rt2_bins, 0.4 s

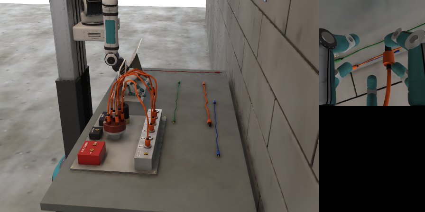R 384 -251 93, 66 10 -75, 71 24 66, 70, tips 0 -43 147, 41 -13 146, 25 35 146, -25 35 147, -41 -13 147. Base. Camera 635 -2005 832, -9 90 -42, 100 10 0

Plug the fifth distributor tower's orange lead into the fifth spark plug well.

0 126 128 131 128 128 128 141 128 128 128 128 128 128 128 128 128 128 128 128 128 128 128 128 128 128
